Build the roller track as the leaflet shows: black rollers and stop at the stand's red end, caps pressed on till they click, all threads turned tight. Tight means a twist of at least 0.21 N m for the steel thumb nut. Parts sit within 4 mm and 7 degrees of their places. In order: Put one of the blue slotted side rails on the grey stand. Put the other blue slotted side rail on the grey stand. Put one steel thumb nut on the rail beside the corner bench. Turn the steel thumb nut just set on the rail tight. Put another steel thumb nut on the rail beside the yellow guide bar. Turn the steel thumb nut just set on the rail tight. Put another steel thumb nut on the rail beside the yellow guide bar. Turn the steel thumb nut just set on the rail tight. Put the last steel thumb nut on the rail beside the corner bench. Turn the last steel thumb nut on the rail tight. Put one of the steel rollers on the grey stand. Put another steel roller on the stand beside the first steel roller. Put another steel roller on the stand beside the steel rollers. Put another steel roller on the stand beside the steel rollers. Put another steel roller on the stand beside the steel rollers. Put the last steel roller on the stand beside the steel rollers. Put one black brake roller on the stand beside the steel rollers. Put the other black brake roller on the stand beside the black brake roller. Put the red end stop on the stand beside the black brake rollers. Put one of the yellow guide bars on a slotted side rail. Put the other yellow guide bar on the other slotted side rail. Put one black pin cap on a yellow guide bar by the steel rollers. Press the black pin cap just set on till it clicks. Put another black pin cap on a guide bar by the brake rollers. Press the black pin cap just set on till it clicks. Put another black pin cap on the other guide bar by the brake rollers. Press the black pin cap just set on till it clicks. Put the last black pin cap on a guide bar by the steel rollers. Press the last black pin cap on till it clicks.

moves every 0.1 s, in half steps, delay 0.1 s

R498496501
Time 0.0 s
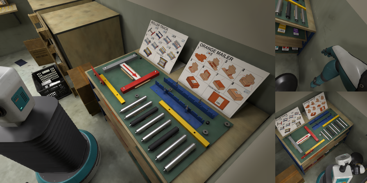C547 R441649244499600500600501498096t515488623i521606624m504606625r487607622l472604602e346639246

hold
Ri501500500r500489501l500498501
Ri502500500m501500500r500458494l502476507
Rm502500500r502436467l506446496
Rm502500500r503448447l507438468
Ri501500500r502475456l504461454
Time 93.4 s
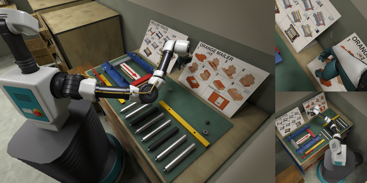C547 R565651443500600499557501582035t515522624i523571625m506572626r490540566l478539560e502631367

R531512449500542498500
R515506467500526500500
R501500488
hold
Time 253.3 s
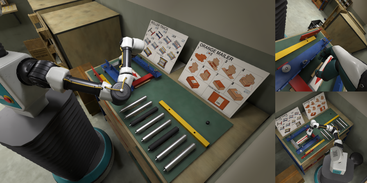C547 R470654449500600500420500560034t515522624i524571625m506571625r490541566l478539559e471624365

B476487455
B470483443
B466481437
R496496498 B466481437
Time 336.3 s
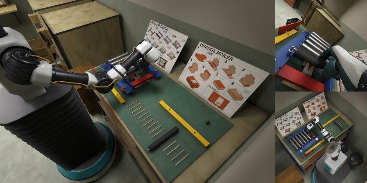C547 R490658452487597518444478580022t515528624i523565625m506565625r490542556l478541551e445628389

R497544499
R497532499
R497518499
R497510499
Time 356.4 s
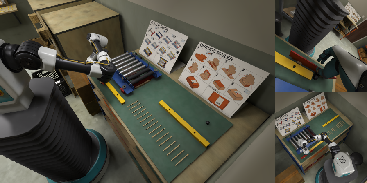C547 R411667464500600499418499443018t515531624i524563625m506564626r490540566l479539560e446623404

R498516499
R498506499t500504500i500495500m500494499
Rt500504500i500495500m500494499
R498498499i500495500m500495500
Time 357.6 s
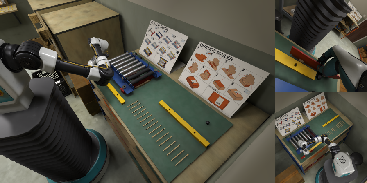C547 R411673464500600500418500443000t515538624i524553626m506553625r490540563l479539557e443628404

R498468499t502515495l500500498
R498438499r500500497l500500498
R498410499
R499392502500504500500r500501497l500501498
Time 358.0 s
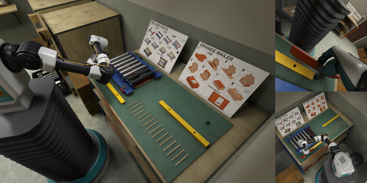C547 R411667464500600500418500443000t515538624i524552626m507552626r490540560l479539554e446623405

R518404518500518500500
R540422541499536502500
R558444554499550502500m499492496r500501498l500501498
R564460560500554500500
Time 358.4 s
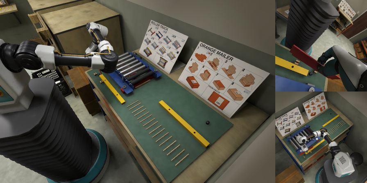C547 R415647468500600500411500455000t515538624i524553626m507552626r490541558l478540553e455605407

R566472563500556500500
R565478562502556501500r499502499l500501500
R563486561503556499500
R565492562501556498500
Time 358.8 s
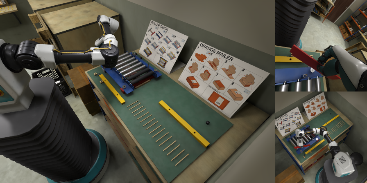C547 R429641481499600499400499494000t515538624i524553626m507552625r490542556l478541551e456599408

R563500561501556498500
R563506561501556498500
R559512555501550498500
R548516547501542498500
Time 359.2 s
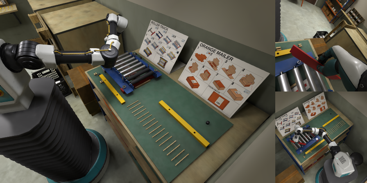C547 R444641495499600500407499536000t515538624i524553626m507552625r489543556l478542551e453603412

R527512527501526498500
R507504508501510498500
hold
hold
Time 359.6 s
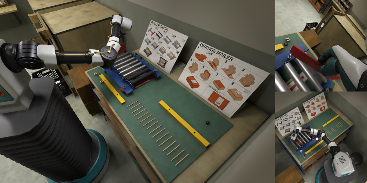C547 R451644502499600500416499555000t515538624i524553626m507552625r489543556l478542551e451607416

hold
hold
R497494496
hold
hold
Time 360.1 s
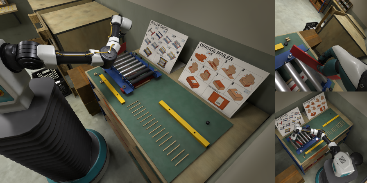C547 R451644502500600500416500555000t515538624i524553626m507552625r489543556l478542551e451607416

hold
Ri498493497m498491495 B499499497
B497498486
B494495470
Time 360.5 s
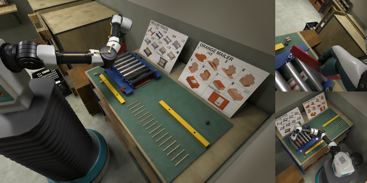C547 R452644501500600500417500555000t515538624i523553626m506552625r489543556l478542551e451607415

B490492455
B487490443
B485490435
B485490433
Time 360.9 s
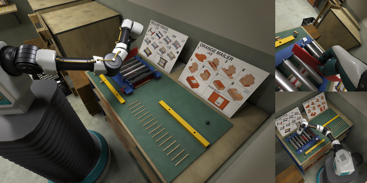C547 R474644478500600500426500567000t515538624i523553626m505552625r489543556l478542551e460606396

Rt500515495i499491497m500492496 B486490436
B487490442
B489492452
B493494465
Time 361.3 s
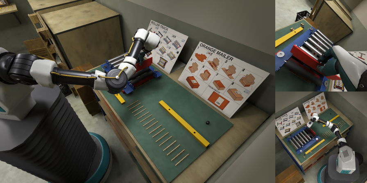C547 R497643445500600500439499580000t515538624i524552626m505552625r489543556l478542551e467607367

B497497482
hold
hold
hold
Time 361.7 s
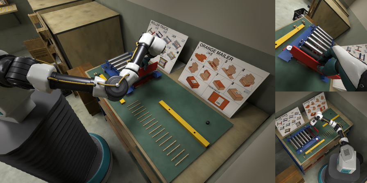C547 R502643436500600501443499582000t514538624i525552626m505552625r489543556l478542551e469607356

hold
hold
hold
hold
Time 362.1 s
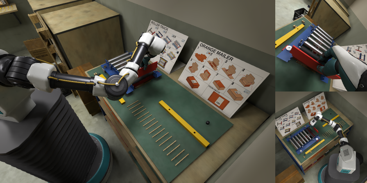C547 R502644436500600500443500582000t514538624i525552626m505552625r489543556l478542551e469607356

hold
R494514500506498499500
R494534501512498497500
R496542500510498497500
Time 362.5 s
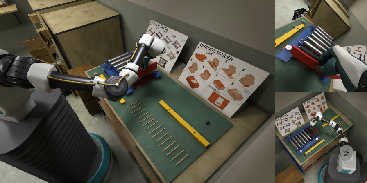C547 R501646436500600503442498582000t514538624i525552626m505552625r489543556l478542551e469607355

R496538500
R496522500
hold
hold
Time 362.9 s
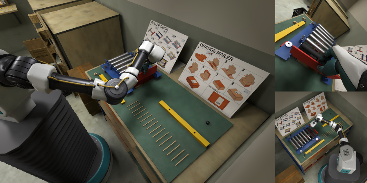C547 R501653437501600507442495581000t514538624i525552626m505552625r489543556l478542551e468609353

R496496498
hold
R496498498
R498502498
R498506498
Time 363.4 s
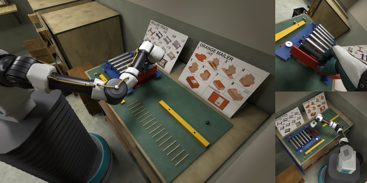C547 R501654437501600507442496581000t514538624i525552626m505552625r489543556l478542551e468609353

R496506500t501516494i497492497
R496510500
R496514498
R496514498
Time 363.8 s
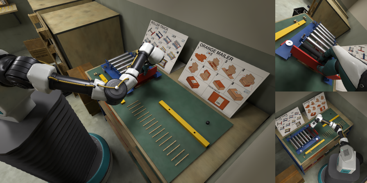C547 R501656437501600507442495581000t514538624i524552626m505552625r489543556l478542551e467610354

R498514498
R498514500
R496514500
R496512498
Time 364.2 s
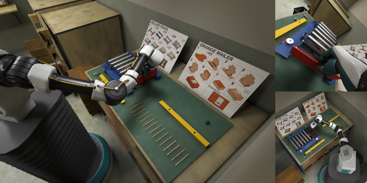C547 R501660437501600506442495581000t514538624i524552626m505552625r489543556l478542551e467612354

R496508498500502498500
R496504498
R498500498
hold
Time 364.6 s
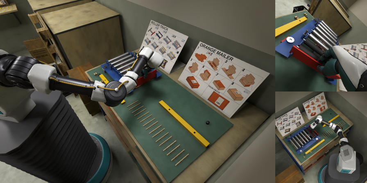C547 R501663437502600506443496582000t514538624i524552626m505552625r489543556l478542551e466614354

hold
Rt501512496i499494497m500494497
Rt500504499i500498499m500498499
Rt500499500i500501500m500501500
Rt500497500i500503500m500503500
Rt500495500i500505500m500505500
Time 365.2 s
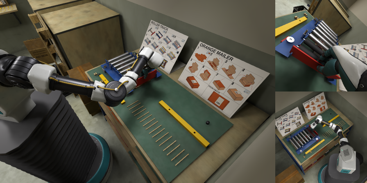C547 R501663437502600507443496582002t514537625i524553626m505553626r489543556l478542551e466614354

Rt500494500i500510500m500508500r500498504l501498503
Rt501496500i500507500m501506500r500499503l500499503
Rt501500500i500503500r500498507l500499504
R496492500r500499504l500499502
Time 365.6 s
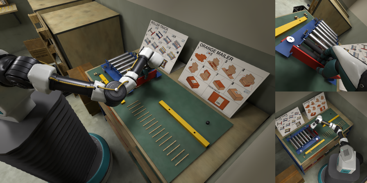C547 R501663437502600506443496582015t514531624i524562626m506561625r490542559l478541554e466614354

R496470498r500500504l501498504
R498446496500502500500t500495500i500505500m500505500r500500502
R504434496500510500500t500490500i500510500m500510500r500500502l501499503
R516436499500520502500t500490500r500500502
